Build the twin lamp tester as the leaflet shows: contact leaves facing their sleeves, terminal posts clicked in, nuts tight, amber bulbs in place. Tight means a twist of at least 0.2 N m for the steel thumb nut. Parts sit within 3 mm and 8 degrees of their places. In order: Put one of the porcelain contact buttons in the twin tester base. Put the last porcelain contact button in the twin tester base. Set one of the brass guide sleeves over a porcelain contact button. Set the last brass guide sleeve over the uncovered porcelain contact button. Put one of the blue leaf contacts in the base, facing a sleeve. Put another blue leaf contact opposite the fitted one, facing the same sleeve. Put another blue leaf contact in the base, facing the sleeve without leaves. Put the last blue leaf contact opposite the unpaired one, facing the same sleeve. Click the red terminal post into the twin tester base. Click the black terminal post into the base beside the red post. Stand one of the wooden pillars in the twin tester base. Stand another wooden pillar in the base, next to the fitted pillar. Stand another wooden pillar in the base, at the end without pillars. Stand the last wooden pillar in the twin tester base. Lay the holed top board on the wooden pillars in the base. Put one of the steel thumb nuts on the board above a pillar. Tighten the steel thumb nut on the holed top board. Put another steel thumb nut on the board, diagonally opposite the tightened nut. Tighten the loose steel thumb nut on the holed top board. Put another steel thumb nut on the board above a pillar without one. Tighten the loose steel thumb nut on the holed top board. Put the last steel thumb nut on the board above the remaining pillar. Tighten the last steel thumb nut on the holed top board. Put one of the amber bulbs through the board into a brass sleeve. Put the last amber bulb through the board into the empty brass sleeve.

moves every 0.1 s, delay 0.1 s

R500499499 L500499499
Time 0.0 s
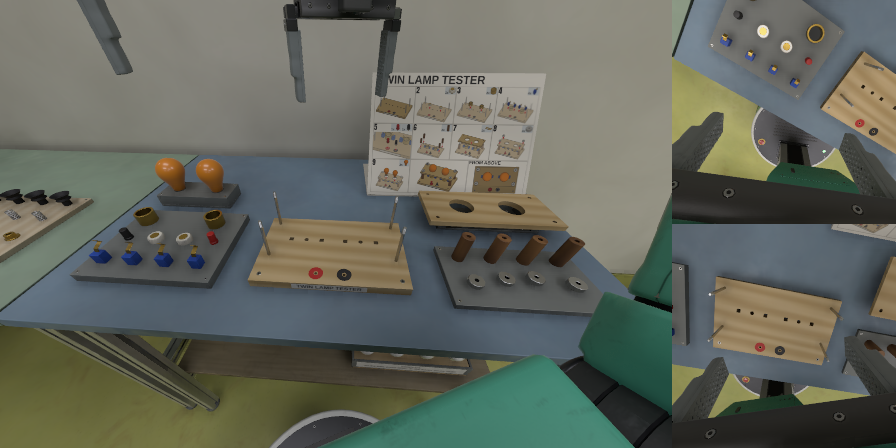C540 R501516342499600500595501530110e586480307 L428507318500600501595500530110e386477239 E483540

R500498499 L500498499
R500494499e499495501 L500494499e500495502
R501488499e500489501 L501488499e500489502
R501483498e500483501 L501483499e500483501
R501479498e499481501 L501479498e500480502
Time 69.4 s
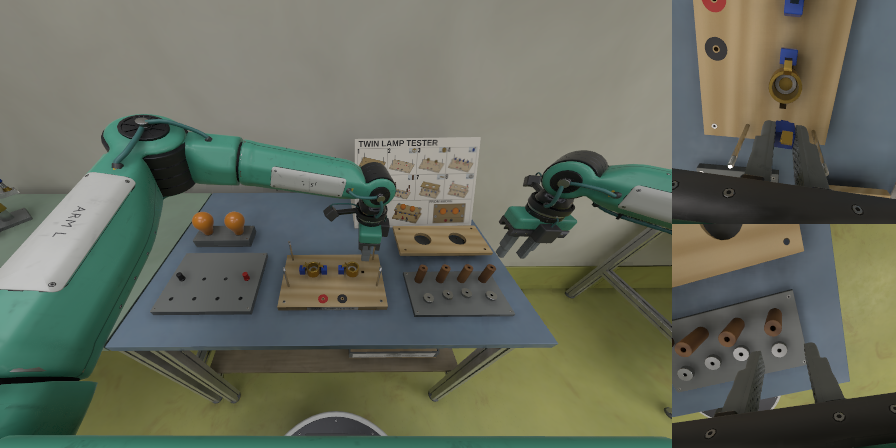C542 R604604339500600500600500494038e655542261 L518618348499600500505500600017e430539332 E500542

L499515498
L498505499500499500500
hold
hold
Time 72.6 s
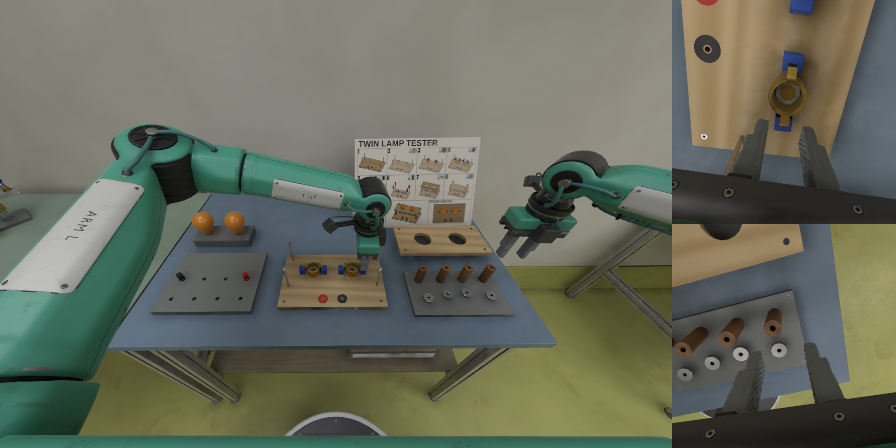C542 R605605339500600500600500494038e656543261 L516617347501600501509499600030e426538331 E500542

L467457497500521500500e467479490
L456466496500520500500
L449474496500519500500
L446481496500518501500
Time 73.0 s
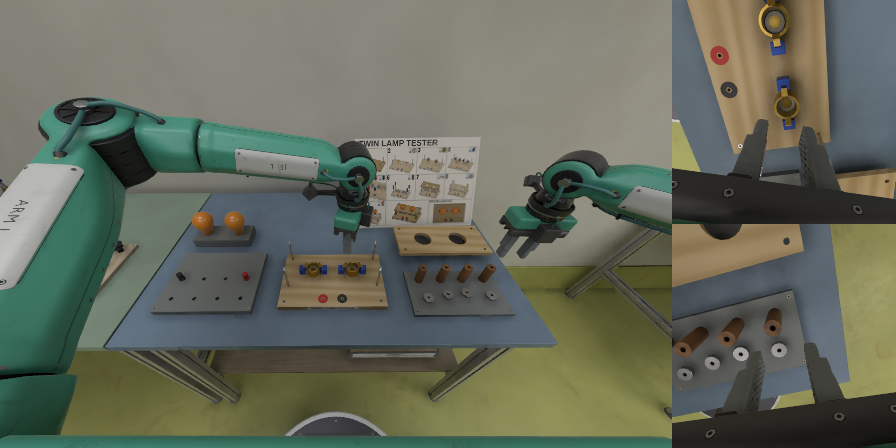C542 R604604339500600500600500494038e656543261 L505602347501600501534499594030e414531328 E500542

L445483496500517501500
L445484495499517500500e451498478
L444484495499517500500
L444484495500517501500
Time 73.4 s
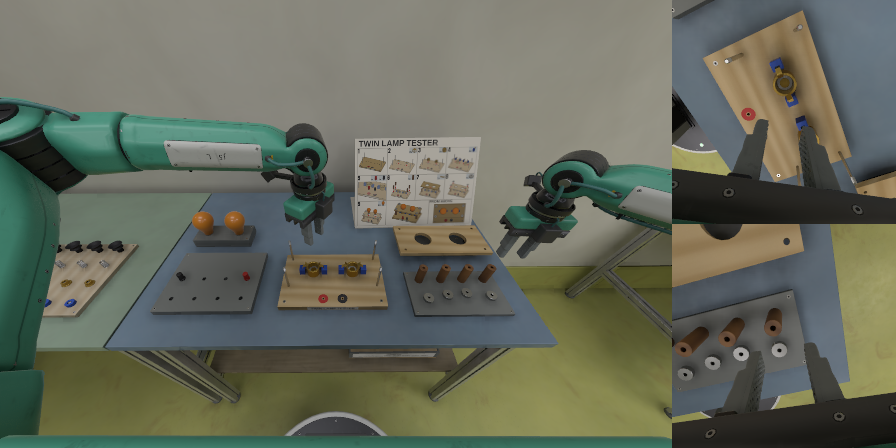C542 R605604339500600500600500494038e656543261 L483595345501600501557499582030e393530320 E500542

L444484495500517501500
L444484496500518501500
L444486496499518500500e460505467
L444490495499519500500
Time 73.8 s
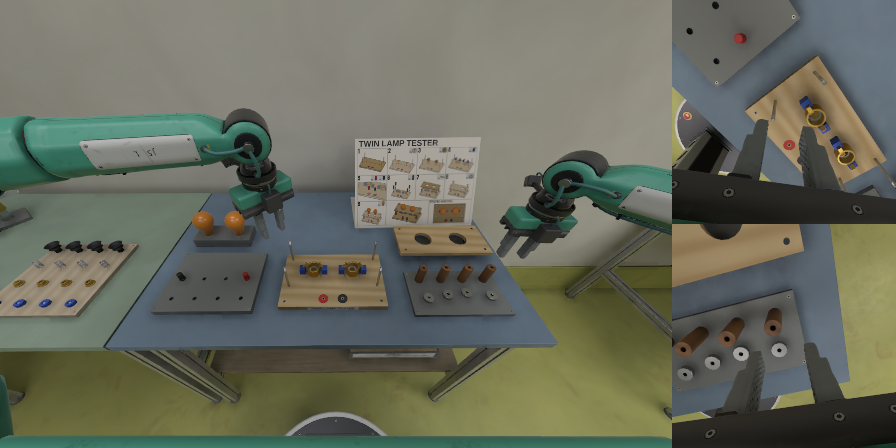C542 R605604339500600500600500494038e656543261 L457587343501600501578499562030e369532304 E500542

L449504495500522501500
L459525496500524501500
L473542498500524501500
L487551499500521500500e493523497
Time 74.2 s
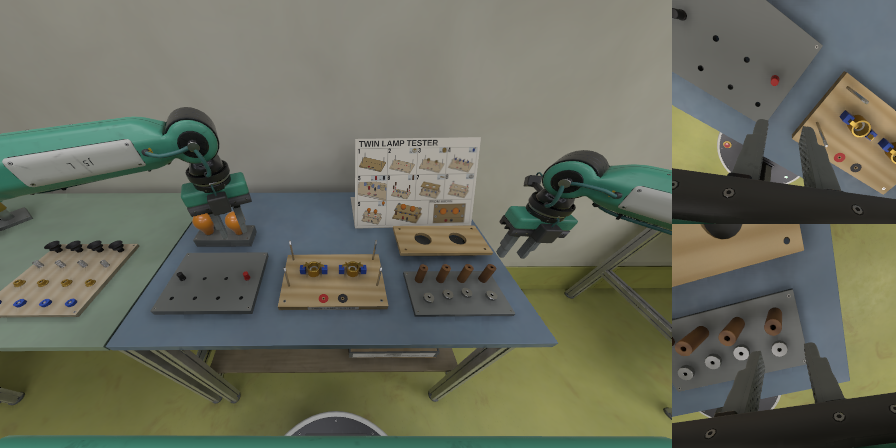C542 R605604339500600500600500494038e656543262 L438592342500600500594500535030e358540294 E500542

L496555499500519500500e498522503
L500555499500517500500e502521507
L500548498500514500500e503519507
L500536499500510500500e503514506
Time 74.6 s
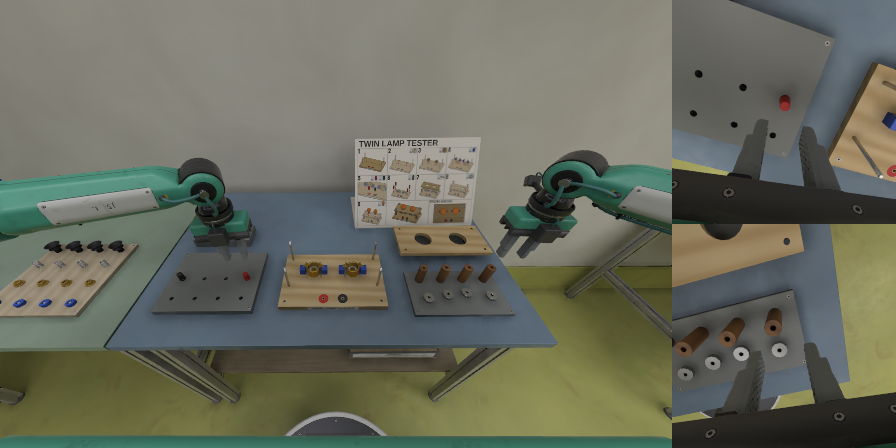C542 R605604339500600500600500494038e656543261 L436613342500600500599500511030e357547294 E500542

L500521499501506500500
L500508499
hold
L499499499
